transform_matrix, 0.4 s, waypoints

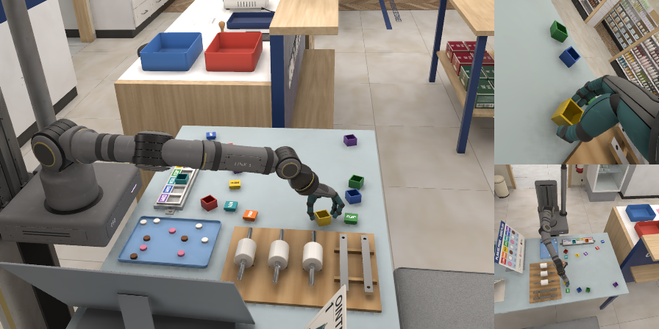R 704 89 864, 0 0 -100, 92 40 0, 46, tips 13 10 104, 18 68 105, 3 69 105. Base. Camera 704 -1016 1682, -15 84 -51, 99 15 -5
matrix: -0.396 0.918 -0.002 0.704 0.918 0.396 0.000 0.089 0.001 -0.002 -1.000 0.864; gripper: 0.046; thumb: 0.013 0.010 0.104; index: 0.018 0.068 0.105; middle: 0.003 0.069 0.105
base: 0.000 0.000 0.000

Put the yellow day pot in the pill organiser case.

gripper: 0.030; thumb: 0.013 0.019 0.104; index: 0.018 0.058 0.106; middle: 0.003 0.058 0.106
